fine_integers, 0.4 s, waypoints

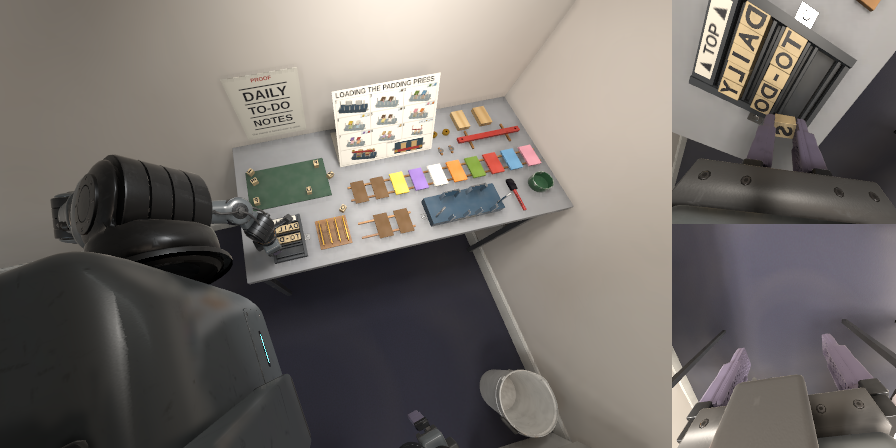R 274 -281 971, 0 0 -100, 0 -100 0, 94. L 86 374 862, 0 0 -100, 12 -99 0, 25. Base. Head 66 69. Camera 183 51 1754, 15 33 -93, 91 -41 0
27440,-28060,97093,-31410,-1,14,9400,8642,37439,86162,-31333,-1927,71,2473,0,0,0,11504,11992

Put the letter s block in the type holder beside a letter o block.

27472,-28066,97082,-31410,4,8,9400,8927,36470,86145,-31299,2827,17,1372,3,2,-2,11500,11992
